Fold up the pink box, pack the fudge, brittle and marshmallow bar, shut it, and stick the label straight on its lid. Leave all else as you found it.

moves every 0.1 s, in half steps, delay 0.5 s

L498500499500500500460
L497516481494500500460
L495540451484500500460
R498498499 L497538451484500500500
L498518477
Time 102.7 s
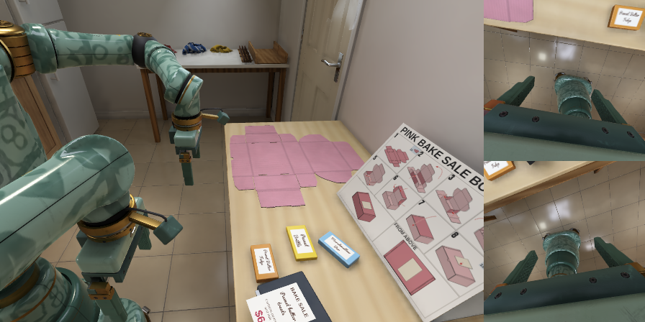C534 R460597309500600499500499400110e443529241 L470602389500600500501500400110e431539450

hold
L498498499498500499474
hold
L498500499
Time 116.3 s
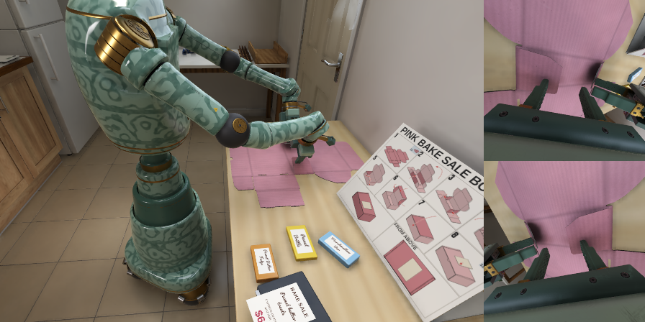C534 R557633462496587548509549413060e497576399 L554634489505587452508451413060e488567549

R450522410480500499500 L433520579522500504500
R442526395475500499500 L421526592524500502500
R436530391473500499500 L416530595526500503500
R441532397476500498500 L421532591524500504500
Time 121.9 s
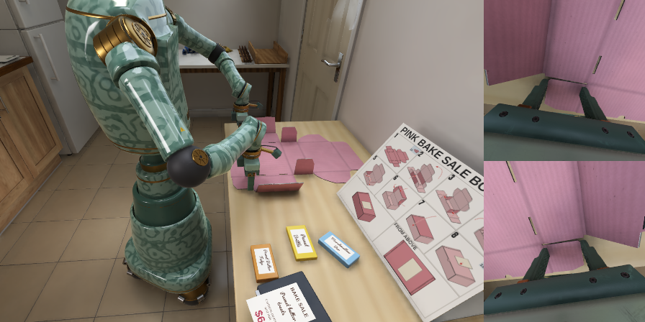C534 R510643430499600508510508401061e475578364 L502644511501600493510493401062e471567578

R490492574530498504500 L506494423469500498500
R491508572538500504500 L505510427461500498500
R492528560540500505500 L504532439459500497500
R494546546540500505500 L504550455459500497500
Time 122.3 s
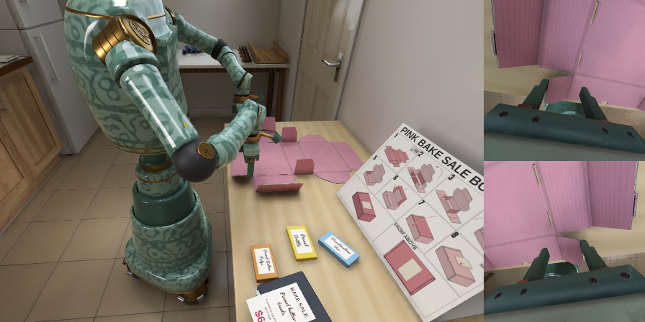C534 R509631438500599512509512401061e480576367 L502632504502599489510489401062e476563576

R496552536540500505500 L504554464458500495500
R495550526534500503500 L503552474464500494500e455538504
R496536514523502500500 L500538485476500496500e472522503
R501514504
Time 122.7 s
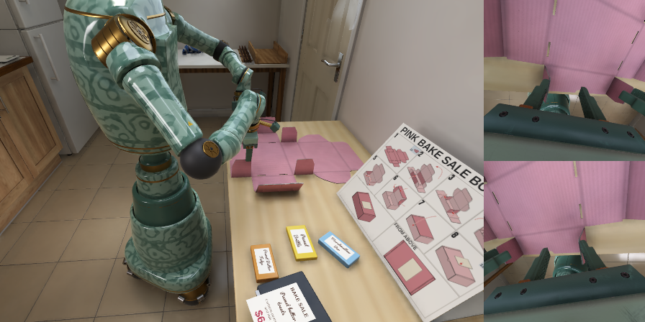C534 R508627453498594533510533406058e478581370 L504628488503595468509468406059e474569573

R500504500
hold
hold
R500476492492500500500 L497480510508500502500
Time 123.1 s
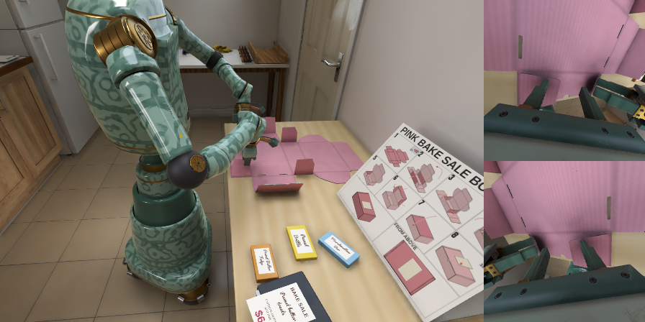C534 R506639460494583555508555417060e469587370 L504640482505583445508445417060e466577573

R501450480482500499500 L497456520518500503500
R503442466476500498500e533468486 L497444532524500502500
R502444455473500499500e531464484 L495444542526500503500
R502448453475498499500 L497448543524500502500
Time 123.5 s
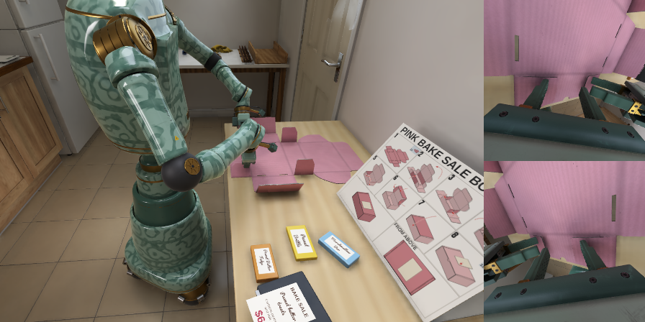C534 R507640460495582557508557418059e468588370 L504640481506582443507443418060e466577574

R501456457482496497532 L502454538520504501540
R498474470487480494500 L512470518515524498500
R494490484489464493500 L521484499512546493500
R496496491490454491500 L530494488513558491500
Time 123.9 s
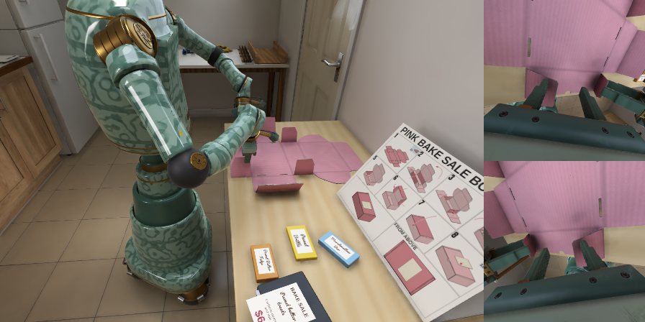C534 R507628453496591542509543410060e474581367 L504629488504590457509457410060e471569577

R494498492490450491500 L534498482513560491500
R494498492492450492500 L536498481513560491500
R494498492492450490500 L536498483511560491500
R494498492492450490500e511500511 L536500483511562491500
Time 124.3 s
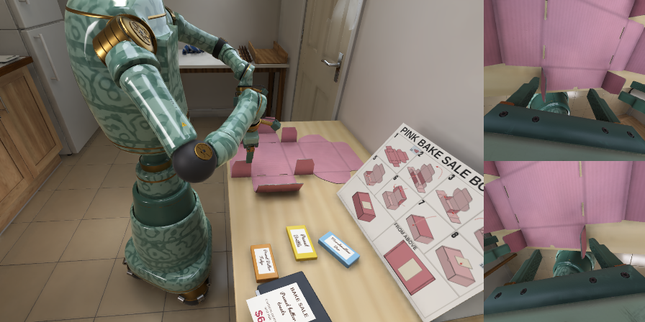C534 R507622446495595532524532408092e478575364 L506623492500595468491469406100e476562576

R494498492490450491500e511500513 L538500483511562489500
R494498492490450491500 L538500481511560489500
R496500493492450490500 L538500483511560489500
R496500493492450490500 L533502484513560489500
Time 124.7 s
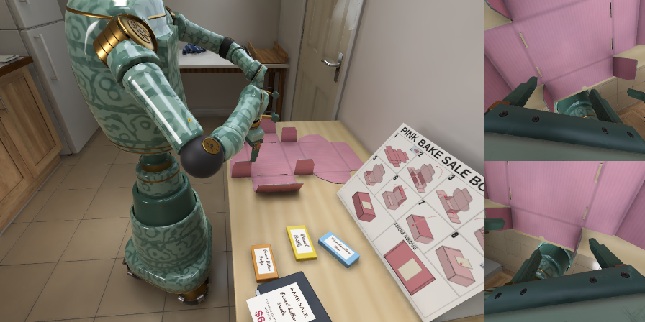C534 R506622445492597523559523423092e482574366 L514623489495598479447479418100e485560565

R496498493491450489500 L533506484513558489500
R496500493491450489500 L531512486509552490500
R496500493492450490500 L524524488506540491500
R498500493492450492500e502506507 L517550492504522495500
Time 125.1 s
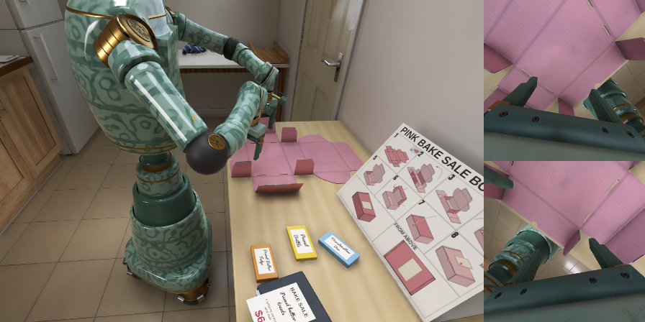C534 R505622443492599513586514450092e484573368 L523623485495599490414491451100e491558553

R497504495492454492500 L509574496
R497514497495472495500 L502576499
R497522497499490498500 L500566500
R497516497 L498550499
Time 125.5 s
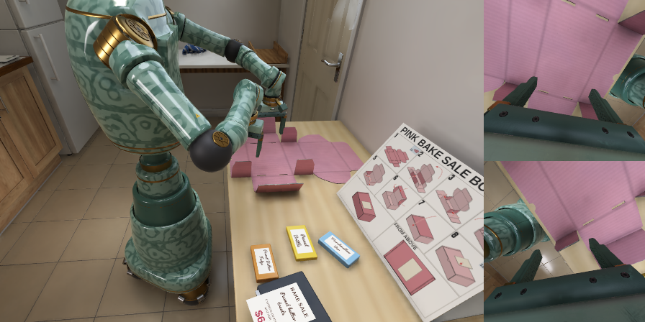C534 R504622441496600504599504487092e486573370 L530626482499600499401499488100e493559543

L498536499
L498522499
L500512500
L500508500
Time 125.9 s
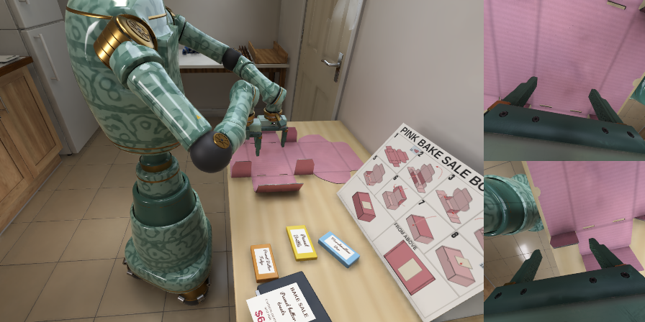C534 R503625440500600500600500510092e485575371 L531642481500600500400500491100e490567538

L498510501
hold
hold
R494540498
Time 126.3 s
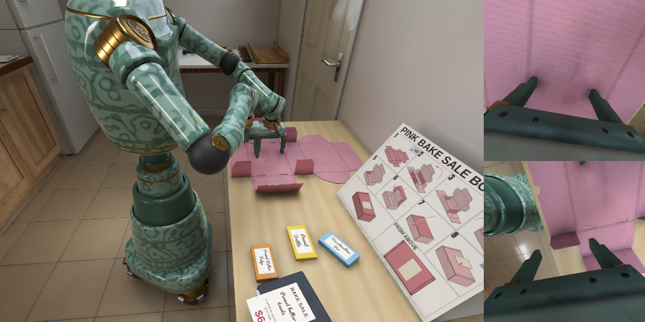C534 R503625440500600500600500510092e484575371 L531647481500600500400500490100e489570536

R491578495
R495576496
R500556500
R508528502
R514504502
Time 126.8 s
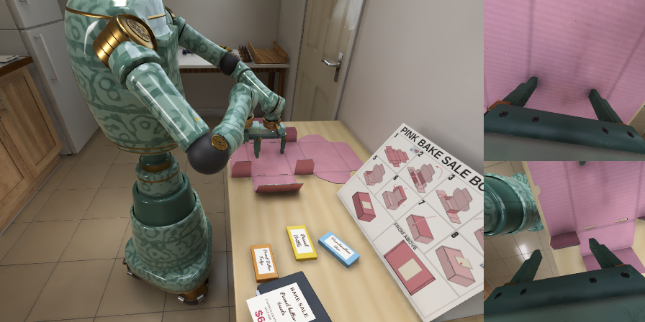C534 R502632440500600500600500510092e483577371 L531647481500600500400500490100e489570536

R514490502
R514484502
R514480502
R512478501
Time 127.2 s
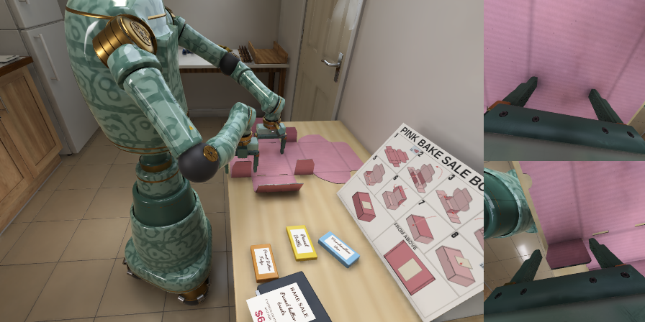C534 R503641439500600500600500510092e478582372 L531647481500600500400500490100e489570536

R516478500
R520476501
R524474502
R529472502 L498510501
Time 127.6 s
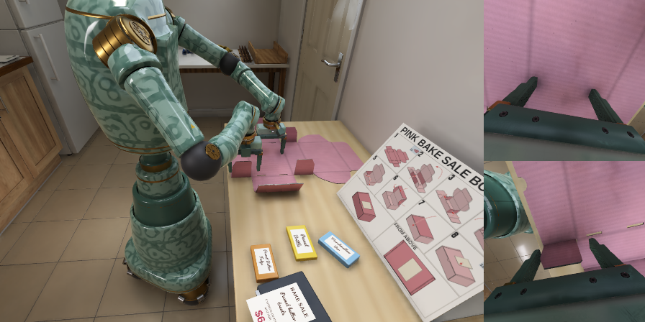C534 R506638440500600500600500510092e480581373 L531647481500600500400500490100e489570536

R535474501
R543478503e517492515
R550482505
R557488505
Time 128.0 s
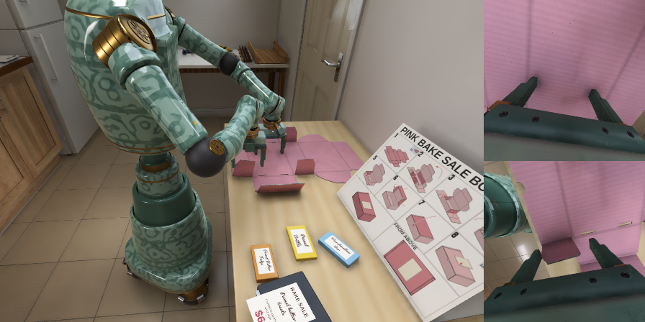C534 R509633440500600500600500510092e483578373 L531647481500600500400500490100e489570536

R555494505
R552500506
R552508506
R548512505
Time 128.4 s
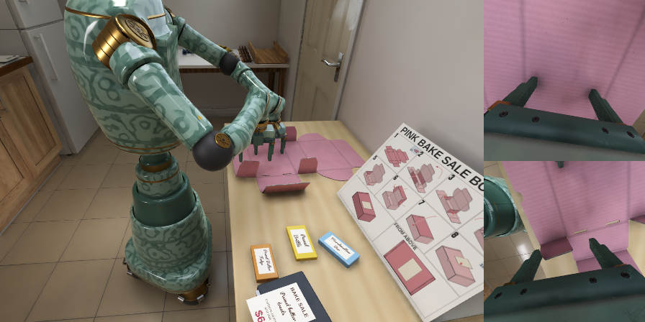C534 R518628441499600500600501510092e488575376 L531647481500600500400500490100e489570536

R529510502
R510504501
hold
hold
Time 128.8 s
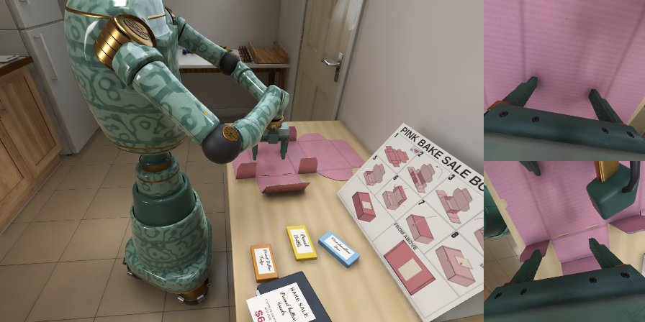C534 R531628442499600500600501510092e492574381 L531647481500600500400500490100e489570536

R496480499 L498512501
R490462497498498499500 L498514501
R474468495500496500500
R455486492500494500500
R433496486500492500500
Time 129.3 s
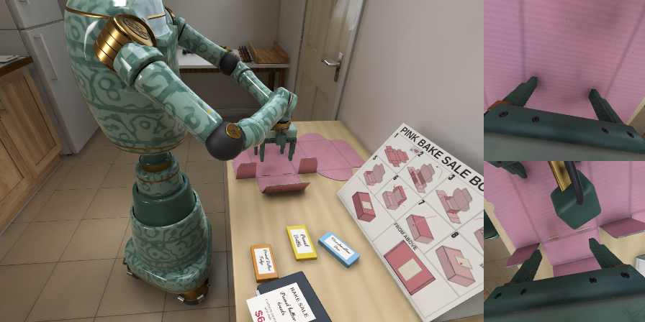C534 R534629442500600500600500510092e492575383 L531647481500600500400500490100e489570536

R417502484499494502500e469510461
R413510485499496502500
R418516488
R450512493
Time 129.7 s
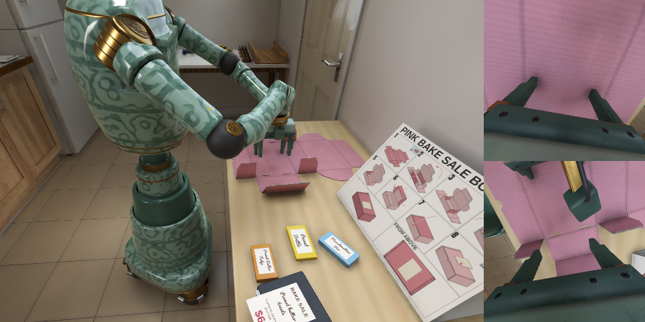C534 R529623442501600500599499512092e492572379 L531647481500600500400500490100e488570536

R484506498
hold
hold
hold
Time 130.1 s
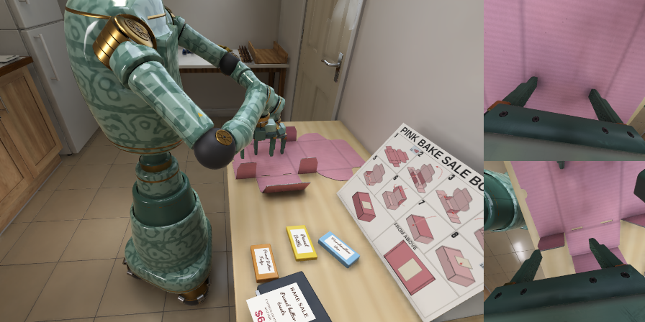C534 R511624438501600500599499516092e485574370 L531647481500600500400500490100e489570536

hold
hold
R504500501
hold
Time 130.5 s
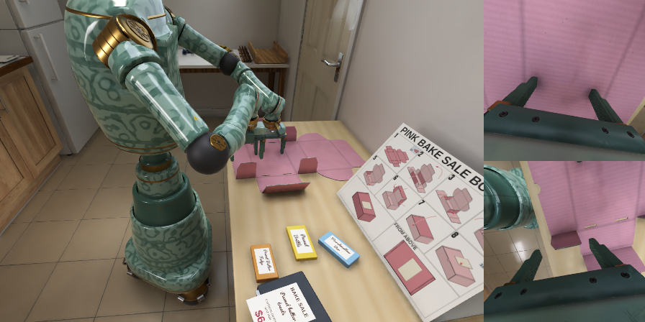C534 R507625438500600500599500516092e484574370 L531647481500600500400500490100e489570536

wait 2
R501522498
R501546498
R502554501
R502550501500500500495
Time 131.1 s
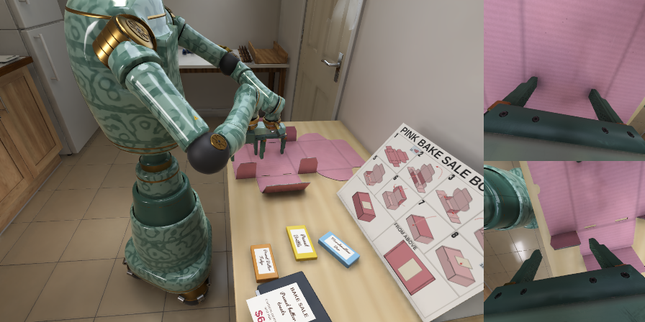C534 R507625438500600500599500516092e484574370 L531647481500600500400500490100e489570536

R501542498
R501534498500500500484
R502520501
R504510501
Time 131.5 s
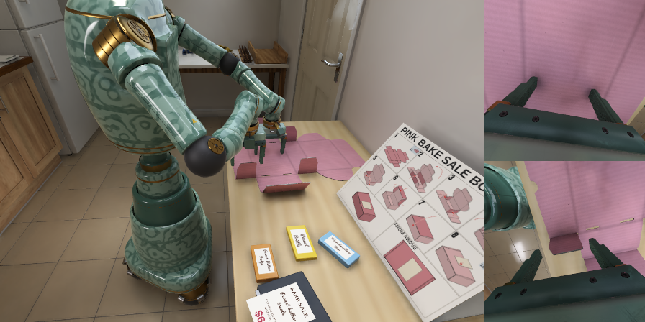C534 R507633438500600500599500516092e482578371 L531647481500600500400500490100e489570536

R504500501500500506500
R506496500498500514500
R510492501496500524500
R512490501494500531500
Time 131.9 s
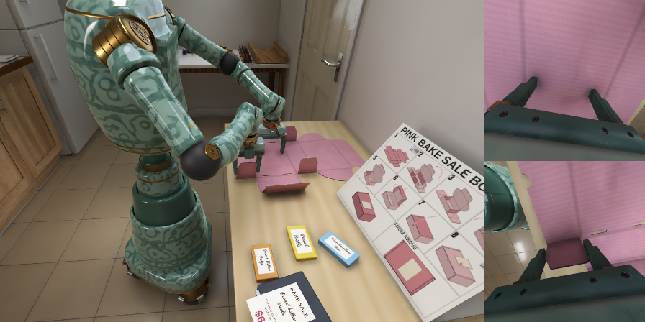C534 R507641438499600500599501516071e479581372 L531647481500600500400500490100e489570536

R514488502494500536500
R516490502494500536500e535488541
R516490502495500534500
R516490502495500534500
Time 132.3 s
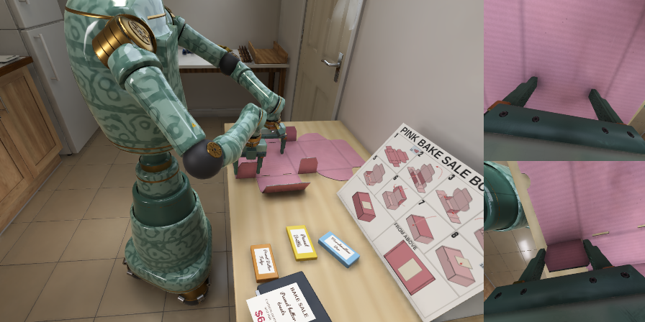C534 R508640438488599498598512516071e483580375 L531647481500600500400500490100e489570536

R516492502492500535500
R518494503494498531500
R524492504497500518500
R529488506498500506504
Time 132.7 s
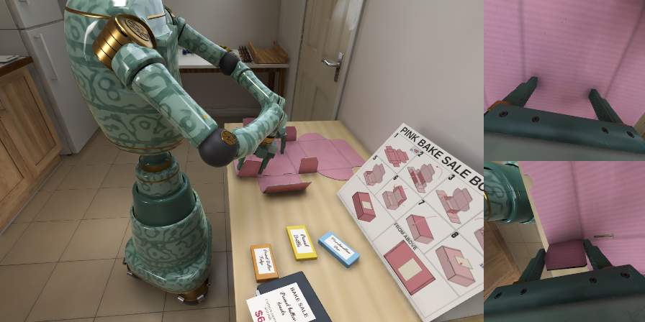C534 R510638438462592494591539514071e490577383 L531647481500600500401500490100e489570536

R534490505
R538490506501500496506
R542490505502500484500
R546488506504500470504
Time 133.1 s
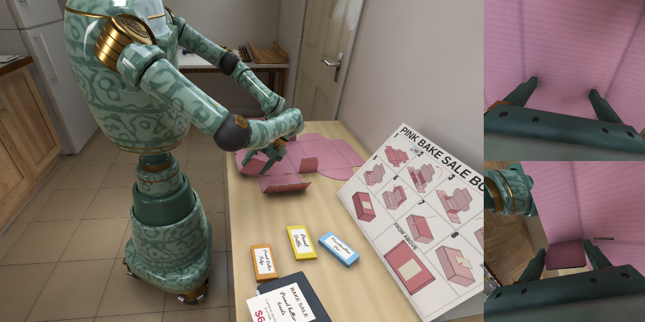C534 R513636439442581491580559513071e497573394 L531647481501600500401500490100e489570536

R546488506506500464500
R544488506506500464503
R540490505506502464500
R538492504506500464500
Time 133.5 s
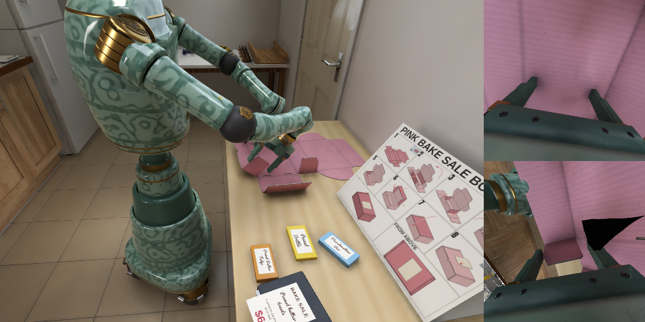C534 R520634440444583491582556513084e500571398 L531647481500600500401500490100e489570536

R536496504505500466500
R534498505505500466500e483518479
R532498505506500464500e479520478
R528500503505502466500
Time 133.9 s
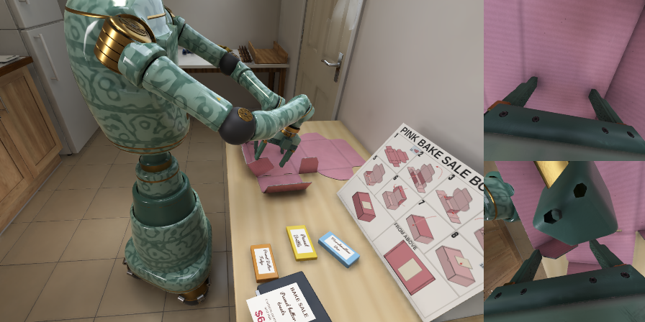C534 R529630442467594495593534515092e499570392 L531647481500600499401500490100e489570536

R518502503504500478500
R506502500502500492500
hold
hold
